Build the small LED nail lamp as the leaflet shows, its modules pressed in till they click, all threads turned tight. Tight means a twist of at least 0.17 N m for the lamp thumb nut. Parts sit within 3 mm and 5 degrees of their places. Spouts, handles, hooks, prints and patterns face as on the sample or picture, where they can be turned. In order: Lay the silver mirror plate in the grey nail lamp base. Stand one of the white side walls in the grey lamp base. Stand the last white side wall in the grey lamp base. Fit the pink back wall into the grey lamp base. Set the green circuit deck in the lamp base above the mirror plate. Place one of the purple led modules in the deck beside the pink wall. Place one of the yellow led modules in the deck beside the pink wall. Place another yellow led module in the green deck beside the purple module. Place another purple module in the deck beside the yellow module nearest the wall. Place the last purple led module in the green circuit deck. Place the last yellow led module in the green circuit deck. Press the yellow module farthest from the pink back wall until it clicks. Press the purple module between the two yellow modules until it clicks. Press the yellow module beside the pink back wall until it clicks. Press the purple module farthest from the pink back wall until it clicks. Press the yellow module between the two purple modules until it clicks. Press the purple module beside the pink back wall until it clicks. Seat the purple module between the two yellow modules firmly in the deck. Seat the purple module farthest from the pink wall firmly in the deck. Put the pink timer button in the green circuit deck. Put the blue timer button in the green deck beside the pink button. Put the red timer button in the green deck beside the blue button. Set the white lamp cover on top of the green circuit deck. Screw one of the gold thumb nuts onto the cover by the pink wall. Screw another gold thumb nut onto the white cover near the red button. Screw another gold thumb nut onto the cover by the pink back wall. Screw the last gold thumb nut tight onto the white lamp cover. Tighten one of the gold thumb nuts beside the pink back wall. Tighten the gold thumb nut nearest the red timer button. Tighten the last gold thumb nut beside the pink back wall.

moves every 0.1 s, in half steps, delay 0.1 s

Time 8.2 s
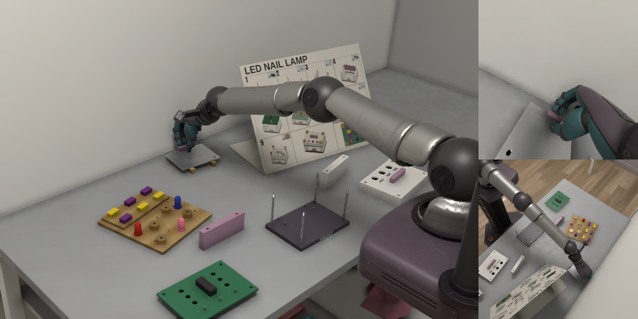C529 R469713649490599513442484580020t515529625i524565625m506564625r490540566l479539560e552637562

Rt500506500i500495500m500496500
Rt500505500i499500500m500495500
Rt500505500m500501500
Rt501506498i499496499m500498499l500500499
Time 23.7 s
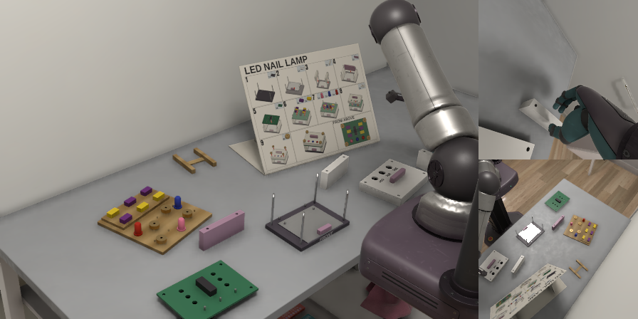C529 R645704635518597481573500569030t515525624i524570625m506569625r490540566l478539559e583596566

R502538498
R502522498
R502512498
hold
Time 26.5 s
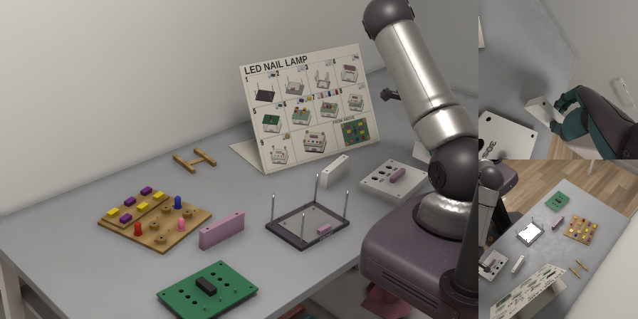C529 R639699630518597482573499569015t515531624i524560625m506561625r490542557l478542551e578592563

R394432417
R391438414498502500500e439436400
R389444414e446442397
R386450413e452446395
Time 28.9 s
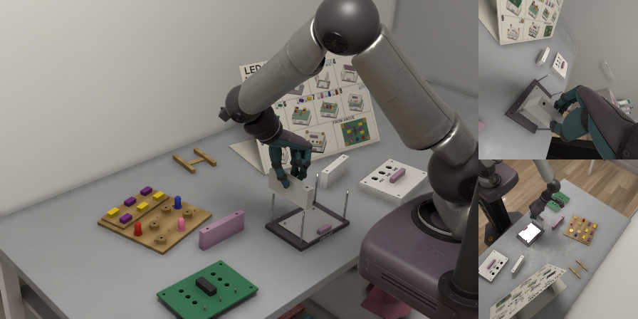C529 R536683554518596481574499567015t515531624i524560625m506561625r490542556l478542551e546572490

hold
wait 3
R504500501
R505500503
hold
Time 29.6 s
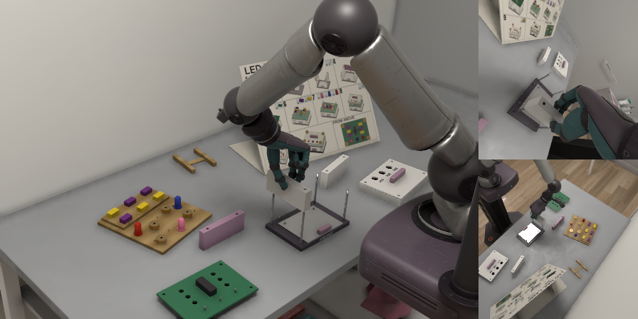C529 R535683554518597481574500567015t515531624i524560625m506561625r490542556l478542551e545573490

hold
hold
R504498499
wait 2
R502502500
R502508498502500498500
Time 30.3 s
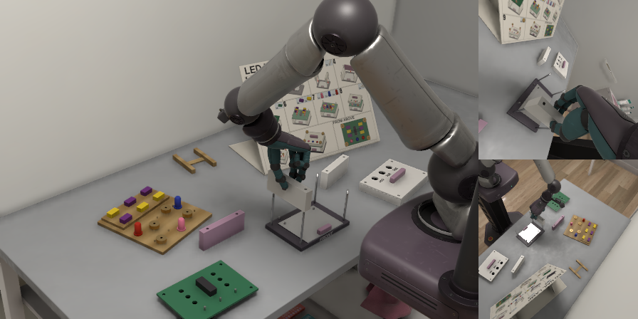C529 R535683554518597481574500567015t515531624i524560625m506561625r490542556l478542551e545573490

R502512498
R504514499
R504514499
R504514499
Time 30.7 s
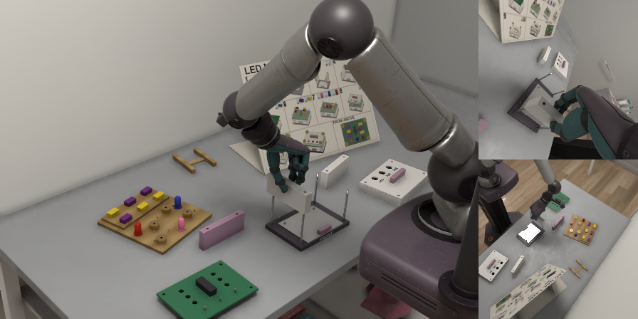C529 R535685554519596481574498567015t515531624i524560625m506561625r490542556l478542551e544574490

R502514500
R502514500
R502512502
R502512502
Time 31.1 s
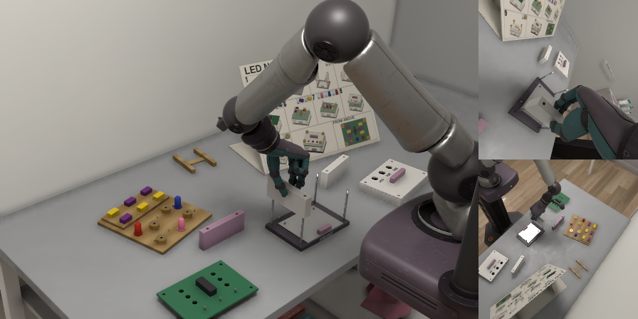C529 R535688554519596481574498567015t515531624i524560625m506561625r490542556l478542551e542576490

R502498500
R502498500
hold
hold
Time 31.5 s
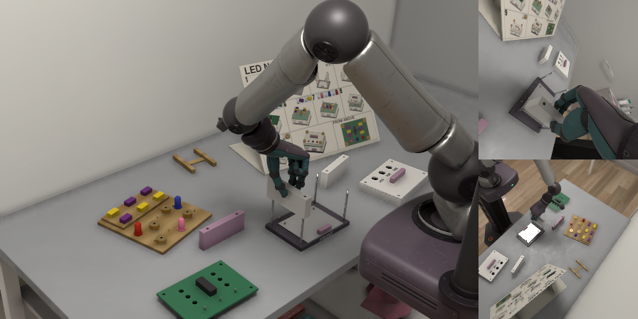C529 R535688554519596481574498567015t515531624i523560625m506561625r490542556l478542551e542576490

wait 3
Ri499492498m499491496
R504500501
R504500501500502500500
R504502499500504500500
R504502499
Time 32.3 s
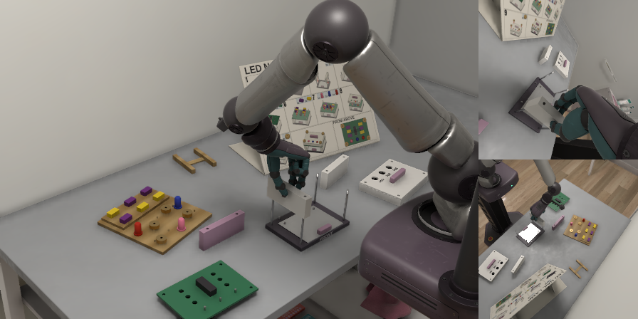C529 R535688554519596481575498567015t515531624i524561626m506561625r490542556l478542551e542576490

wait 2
R504504499
R502504500500498500500
R502506500
hold
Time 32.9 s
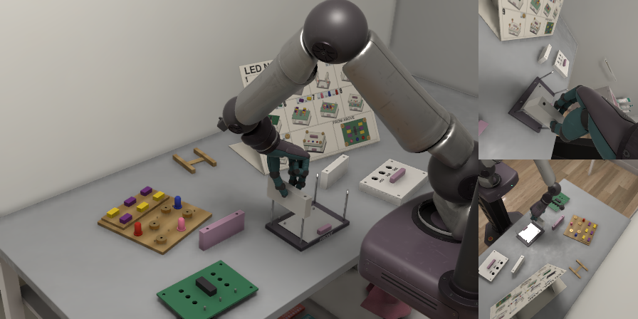C529 R535688554519596481575498566015t515531624i524560626m506561625r490542556l478542551e542576490

hold
R502504502
R502502502
R502500500498498500500
R502502498500496500500
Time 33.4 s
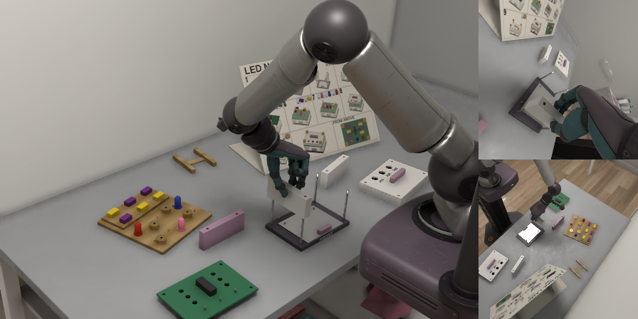C529 R535688554519596481575498566015t514531624i524560626m506561625r490542556l478542551e542576490

R502502498500496500500
R502502498500496500500
hold
R502504498
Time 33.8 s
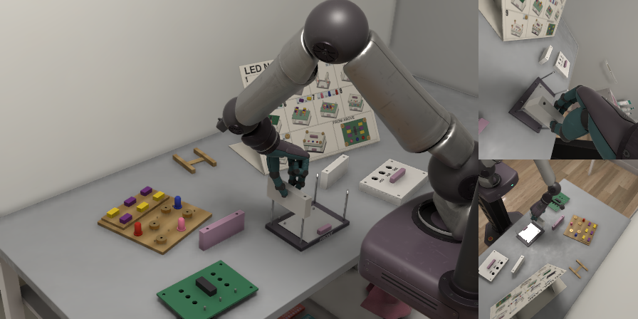C529 R535688554519596481574498568015t515531624i524561626m506561625r490542556l478542551e542576490

R502504500500502500500
R504506501500504500500
hold
R504508501
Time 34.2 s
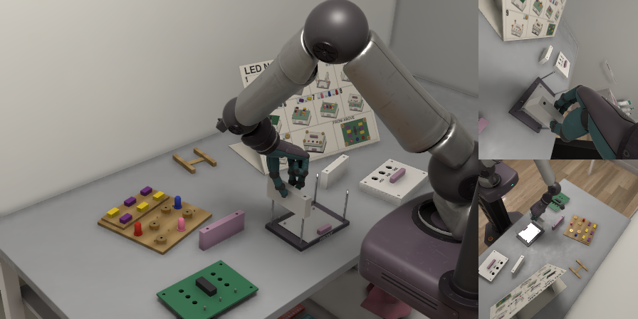C529 R535688554519596481574498567015t515531624i524561626m506560625r490542556l478542551e542576490

hold
hold
R502498500
R502492500
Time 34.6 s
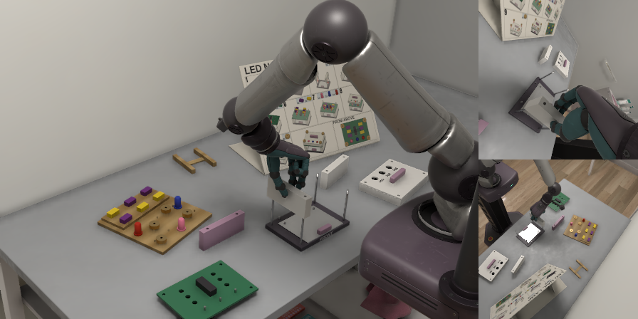C529 R535688554519596481575498567014t514531624i524560626m506561625r490542556l478542551e542576490

R502490500
hold
R504494499
hold
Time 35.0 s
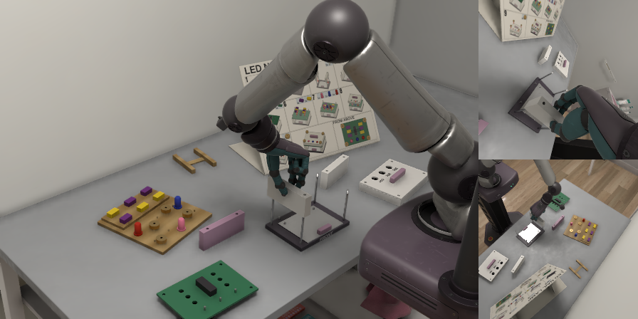C529 R535687554519596481575498567015t515531624i524561626m506561625r490542556l478542551e542576490

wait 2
R502500500
R502504500
R502510498502498500500
R502512498504498499500
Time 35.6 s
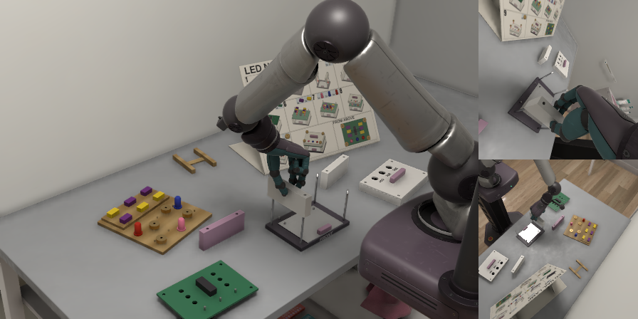C529 R535687554519596481574498567015t515531624i524561626m506561625r490542556l478542551e542576490

R502510498
R504506499502498500500
R504504499i498491496
hold
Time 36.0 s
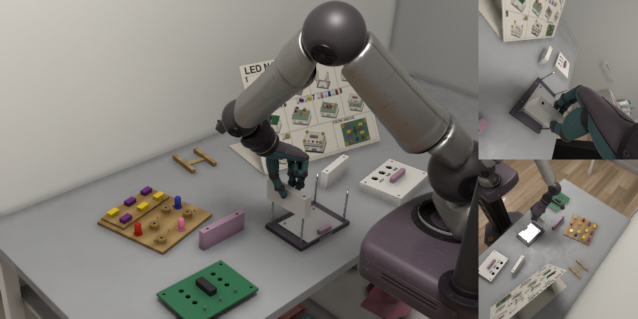C529 R535689554520597483574497568015t515531624i524561626m506560625r490542556l478542551e541577489

R504498499
hold
hold
hold
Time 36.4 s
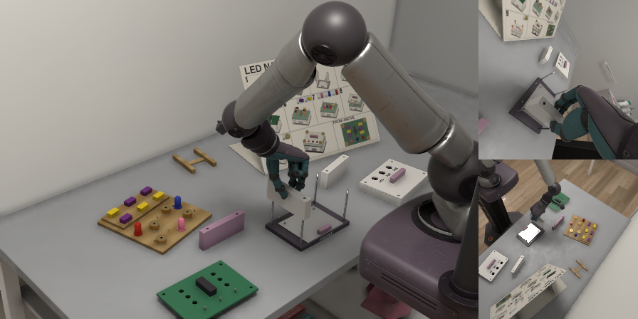C529 R535689554520596483573497568015t515531624i523561625m506560625r490542556l478542551e541577489

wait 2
R504520499
R504542499498500502500
R502562500
R502568502
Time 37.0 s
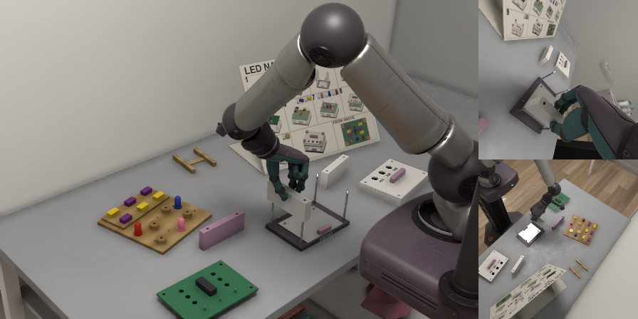C529 R536691554520596483573497568015t515531624i523561625m506560625r490542556l478542551e540578490

R502566502498500500500t501518494i499491497
R502562502
R502550500
R502540500
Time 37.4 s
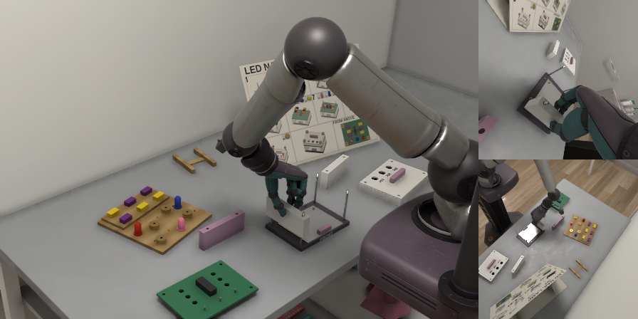C529 R535701554520596482573498568015t515531624i523561625m506560625r490542556l478542551e534585492

R502524500
hold
hold
hold
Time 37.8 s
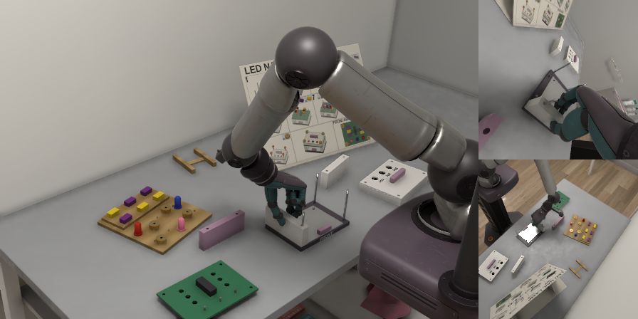C529 R535707554520596482573498568015t515531624i523561625m506560625r490542556l478542551e532588493

hold
Rt500509497i500496499m500496498
Rt501500500i500499500m500499500
Rt500498500i500502500m500502500
Rt500498500i500503500m500503500
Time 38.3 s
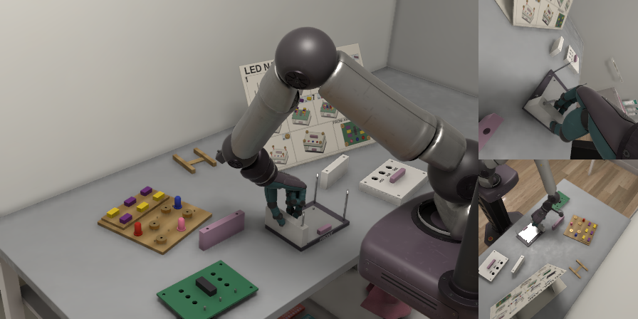C529 R535708554520596482574498568016t515530624i524561625m506561625r490542556l478542551e532588493

hold
Rt500499500
Rt500501500i500501500m500502500r500499502l500499501
Rt500500501i500501500m500502500r500497503l501497503
Ri500502500r500498506l500498503
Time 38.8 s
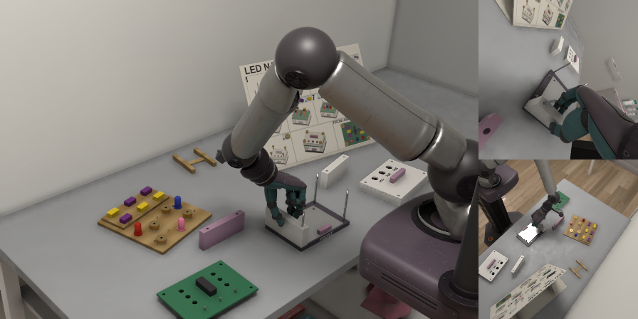C529 R535707554519596482573498568021t515528624i524564625m506564625r490542556l478542551e532588493

Rr500499504l501498505
Rr500500503
Rr500500502l501500504
R502496500t500496500i500503500m500504500r500500502l500500502
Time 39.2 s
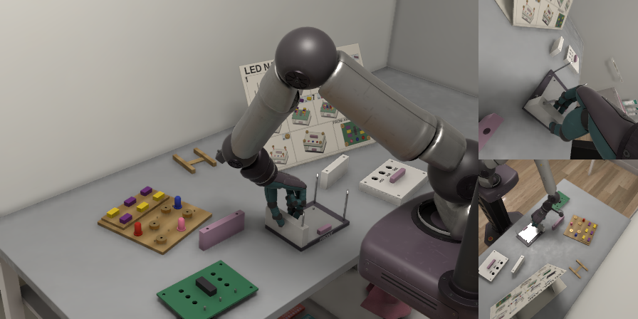C529 R535707554519596482573498568023t515528625i524566625m506566625r490540562l479539556e532588493

R502476500r500500502l500500502
R505454503500502500500r500500502
R511436514500508500500r500500502
R521428533500518500500
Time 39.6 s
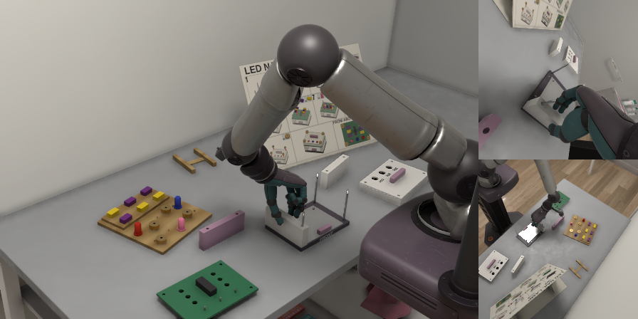C529 R535705554519596482574498568030t515524625i524569625m506569625r490540564l479539559e533586492

R537426560500534502500
R550428586498548502500
R562436606498560502500
R568448617498566500500
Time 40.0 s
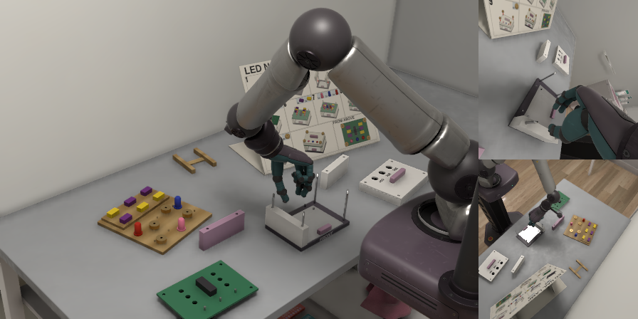C529 R539693561516597479583499556030t515524625i524569625m506570625r490540565l479539559e537581498

R572464622500570500500
R572478624500570500500
R574492626500572502500
R574504626500572502500
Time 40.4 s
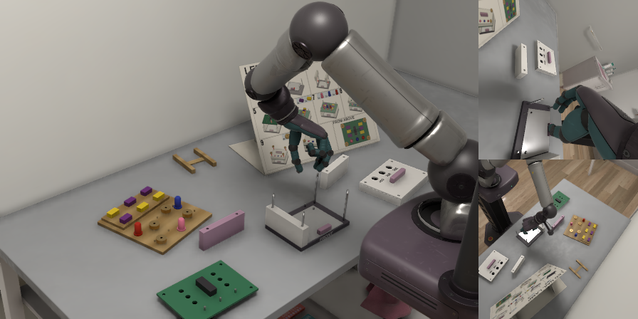C529 R550686580507596474598499521030t515524625i524569625m506570625r490540566l479539559e538585515

R576518625500572502500
R574530622500570502500
R573544618500568502500
R567554611500564502500
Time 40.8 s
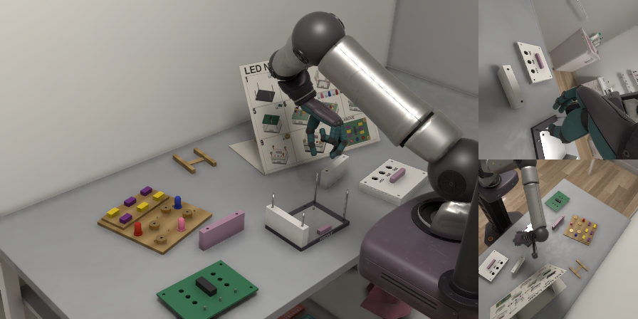C529 R561688601495596474598500481030t515524625i524569625m506570625r490540566l479539559e542596539

R560560596500556502500
R549562580500546502500
R536556556502534502500
R524546536502522500500
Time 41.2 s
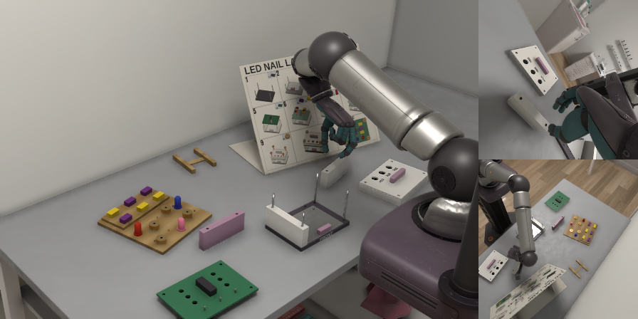C529 R570697617487596477587500450030t515524625i524569625m506570625r490540566l479539559e554613559

R512528518
hold
R502504500500502502500
hold
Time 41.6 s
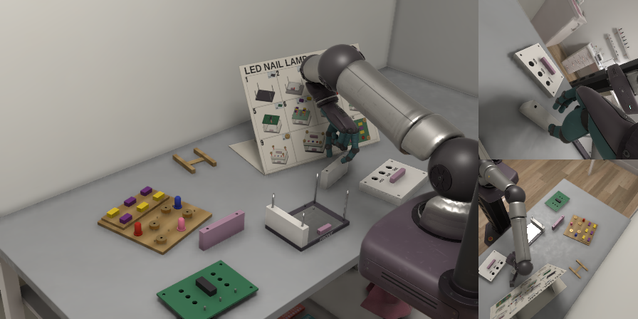C529 R573703622485597479582500442030t515524625i524569625m506570625r490540566l479539559e559620565

hold
R500498498500500500500
hold
hold
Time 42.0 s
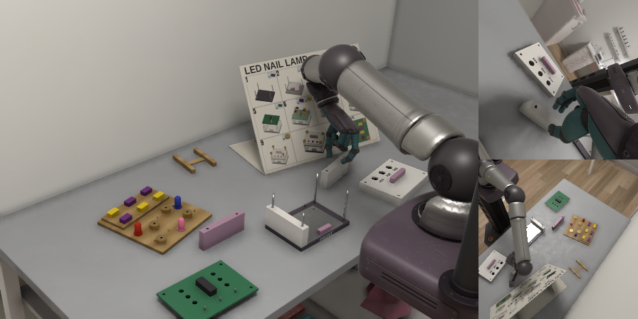C529 R573704622484596479581500442030t515524625i524569625m506570625r490540566l479539559e559620565

R500516498
R498532498
R498540498
R498534498502500500500
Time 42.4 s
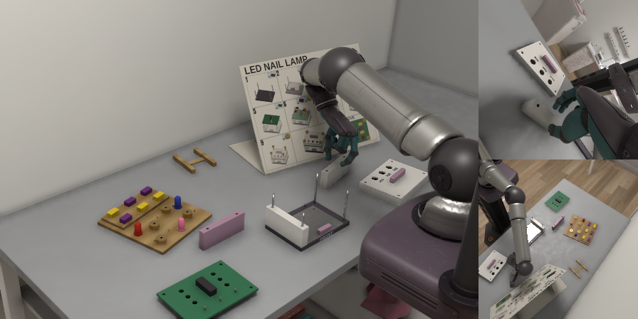C529 R573706622485596478581500442030t515524625i524569625m506570625r490540566l479539559e559621566

R500522498
hold
hold
Rt500507500i500495500m500495500
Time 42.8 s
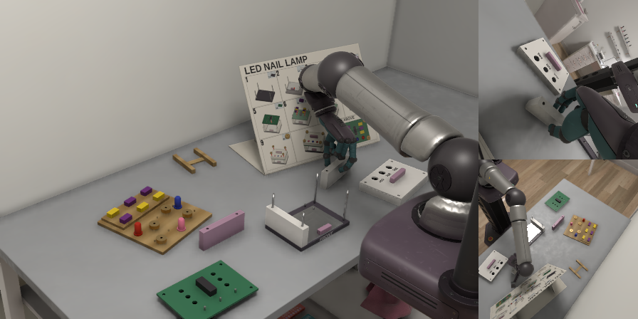C529 R572710622485597479581500442030t515524625i524569625m506570625r490540566l479539559e559624566

hold
Ri500495500m500495500
Rt500506500i500495500m500495500
Rt500505500i500495500m500495500
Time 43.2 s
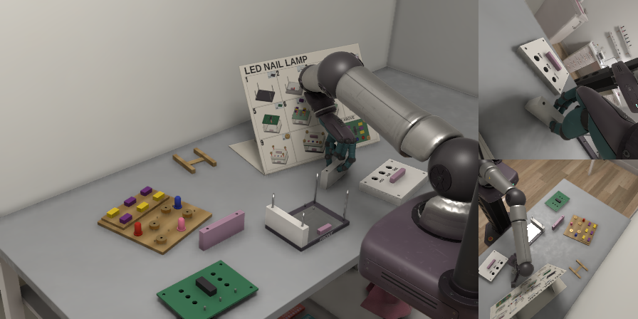C529 R572710622485597479581500442019t515530625i524564625m506565625r490540566l479539559e559624566

Rt500501500i499500500m500498500
Rt501509497i499497499m500497498
Rt502517494i499494498m500494497r500500497l500500498
Rt502522492i499490497m500491496l501500497
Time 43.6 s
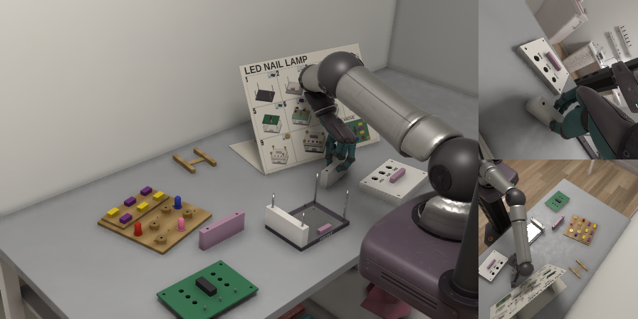C529 R572710622485597479581500442016t515532625i523563626m506563625r490540565l479539559e559624566

Rt502520493r500500497
Ri498489496m499490496r500500497l501501497
Rr500500497
Rl500500498
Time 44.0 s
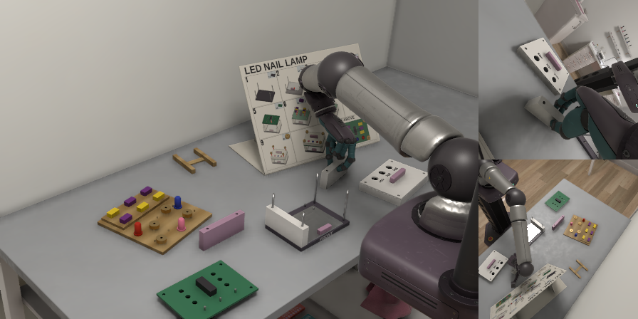C529 R572710622485597479581500442015t515533624i524563625m506563625r490540561l479540556e559624566

Rt502520493m500490496r500500497l500500498
hold
Rr500501498l500501498
hold
R499498496
Rr499501499l500501499
hold
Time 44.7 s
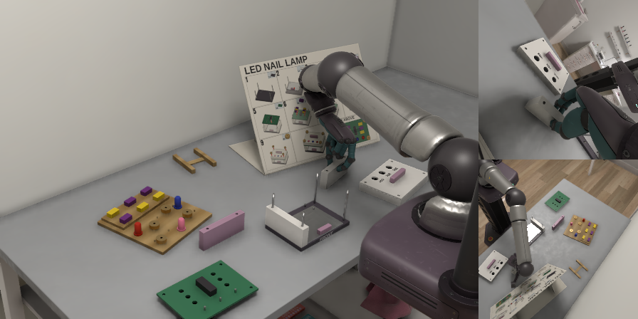C529 R572710622485597479581500442015t515533624i523563625m506563625r491541558l479541552e559624566

hold
Rr500501499l500501499
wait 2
R502478498500498500500
R501456494500494500500
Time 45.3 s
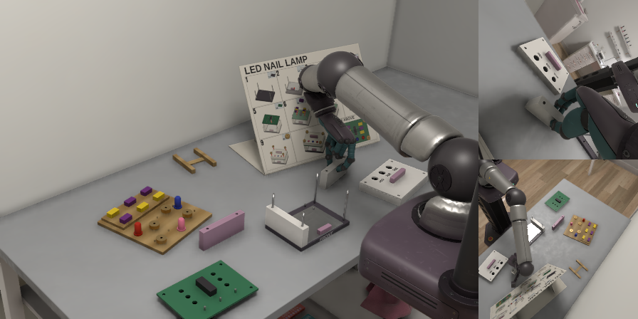C529 R572710622485597479581500442015t515533624i523563625m506563625r490542556l478542551e559624566

R495436476500480500500
R491428457500464500500
R485428438500448500500
R483432426500436498500
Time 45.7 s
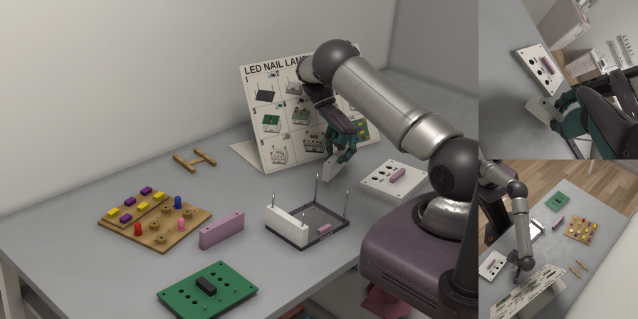C529 R572702619486597478586501449015t515533624i523563625m506563625r490542556l478542551e555616561

R484440420500430498500
R483446418500428498500
R483452416500428500500
R483454416500430500500
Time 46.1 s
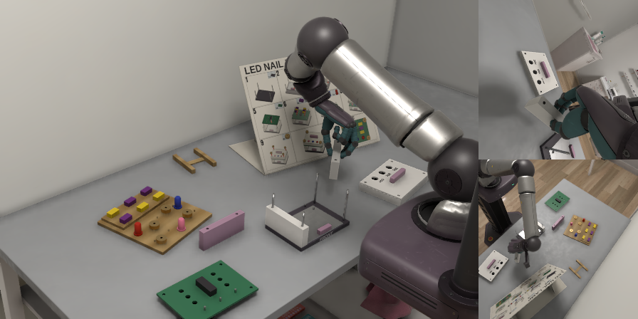C529 R569692607495597475599500483015t515533624i523563625m506563625r490542556l478542551e545600544

R483458416500430500500
R483462416500430498500
R483466418500428498500
R484470420500430498500
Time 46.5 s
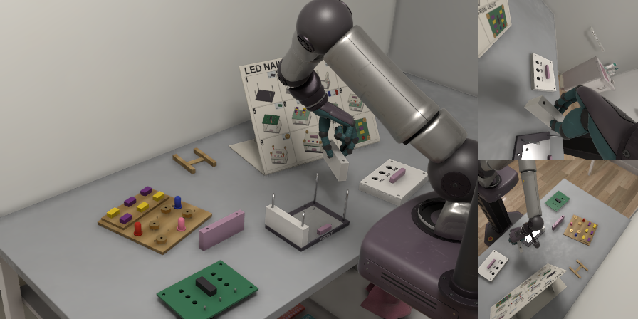C529 R566685593507597476596500527015t515533624i523563625m506563625r490542556l478542551e542585525

R485478426500436500500
R487486435498446500500
R490500451498458500500
R495508466500472500500
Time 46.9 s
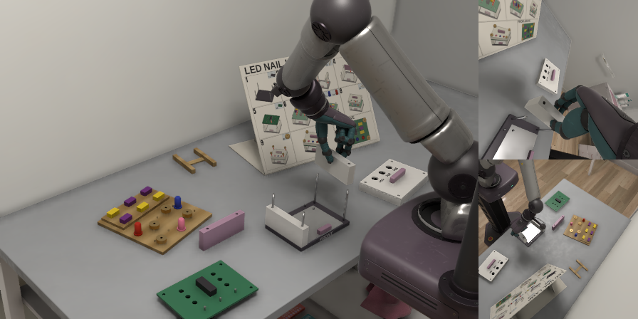C529 R563682581515597479581500558015t515533624i523563625m506563625r490542556l478542551e546574508

R498510480500484500500t501520493i499490497r500501500
R500506490500492500500
hold
hold
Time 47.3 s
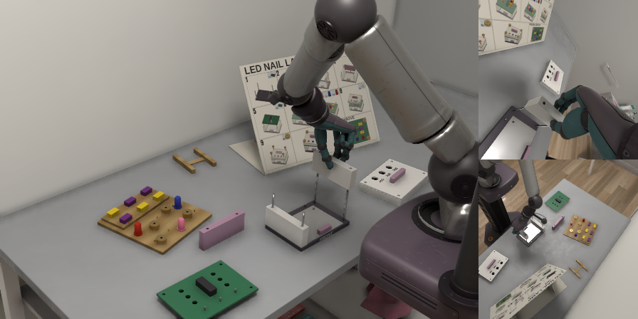C529 R563683578517597481575500566015t515533624i524563625m506563625r490543556l478542551e547572503

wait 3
R504500501
R505500503
hold
hold
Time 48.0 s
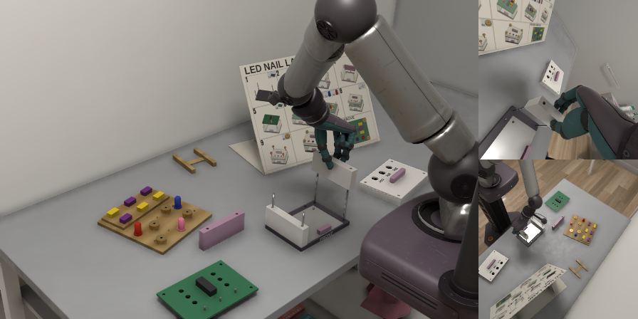C529 R563683578517597481575500566015t515533624i524563625m506563625r490543556l478542551e547572503

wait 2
R502504500502500498500
R500508502
R500512502503500495500
R500512502502500498500
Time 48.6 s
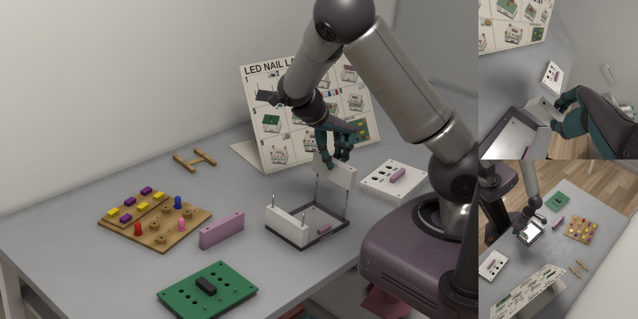C529 R563684578518597481575499566015t515533624i524563625m506563625r490543556l478542551e546573503

R502514500
R502514500
R504514499
R504514499
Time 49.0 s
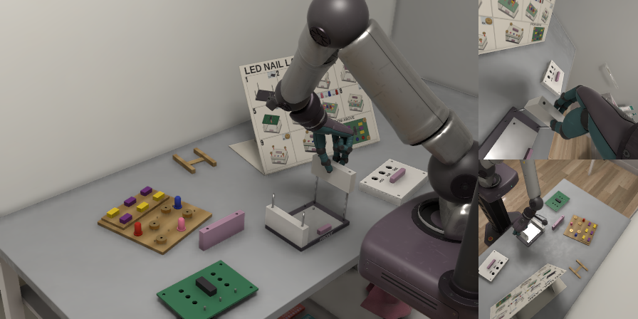C529 R563686578519596482575498566015t515533624i524563625m506563625r490543556l478542551e544575504

R504512499
R502512500
R502510500
hold
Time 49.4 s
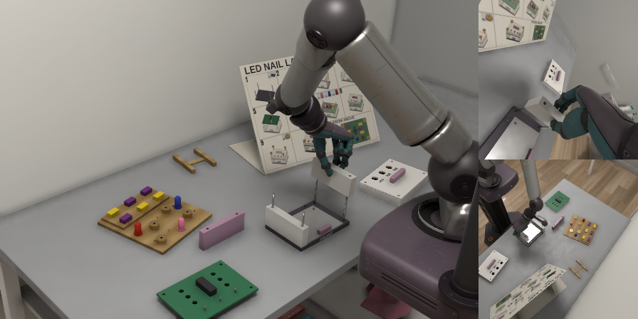C529 R563688578519596482575498566015t515533624i524563625m506563625r490543556l478542551e543576505

R500498502
R500496502
hold
hold
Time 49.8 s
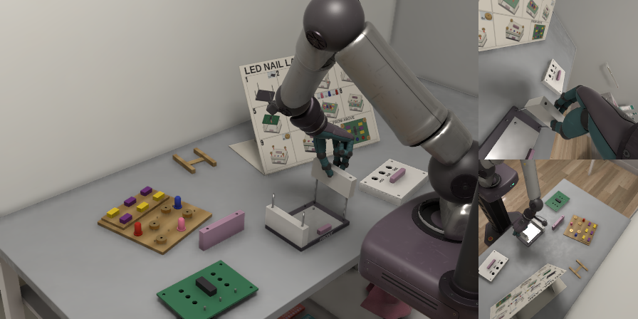C529 R563688578519596482575498566015t514533624i524562625m506563625r490543556l478542551e543576505

Rt503519493m499489495
hold
hold
R502496500
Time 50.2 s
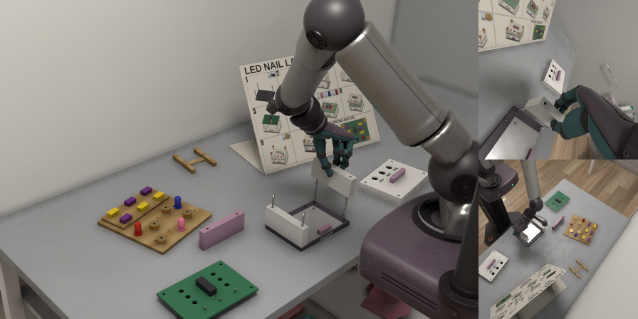C529 R563688578519596482575498566015t514533624i524562625m506563625r490543556l478542551e543576505

R502496498
R504496497
R504498497500502500500
R506498499
